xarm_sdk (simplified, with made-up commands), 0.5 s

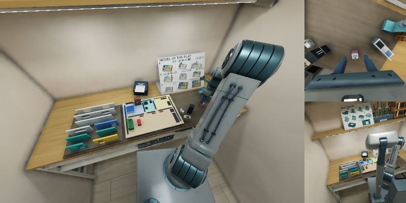R 464 -285 79, 1 0 -100, 56 -83 0, 54. Base. Camera 1 143 645, 65 -6 -76, -9 -100 0
arm.set_servo_cartesian([463.6, -285.2, 79.4, -180.0, -0.4, 34.2])
arm.set_gripper_position(414)
base.move(0.0, 0.0, 0.0)

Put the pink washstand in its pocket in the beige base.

arm.set_servo_cartesian([463.0, -284.4, 64.6, -180.1, -0.4, 34.1])
arm.set_gripper_position(290)
base.move(0.1, 0.0, 0.0)
